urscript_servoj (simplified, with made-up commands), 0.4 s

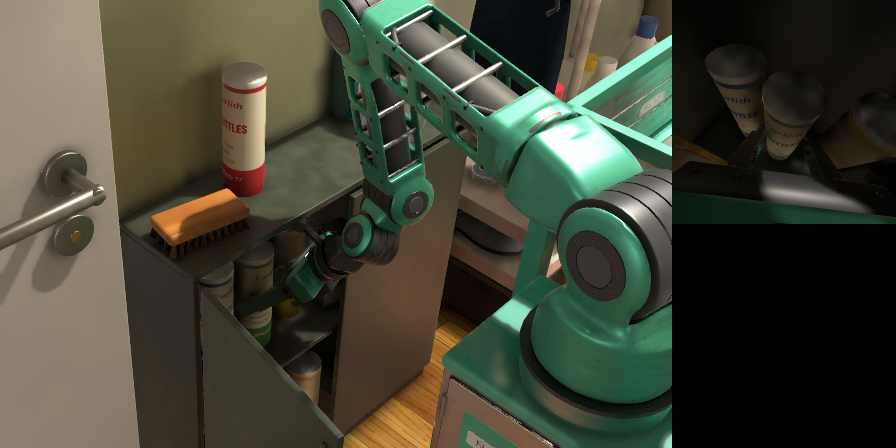R joints 101 79 -16 108 -48 -40 -49, 183 -676 99, 23 -66 -71, -94 -33 0, 62. Camera 1024 193 1195, -61 -51 -61, -68 73 7
servoj([1.7638, 1.3759, -0.2711, 1.8826, -0.8385, -0.7002, -0.8494])
rq_move(132)

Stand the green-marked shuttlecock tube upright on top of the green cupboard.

servoj([1.7609, 1.3629, -0.2729, 1.8955, -0.8379, -0.6994, -0.8498])
rq_move(138)
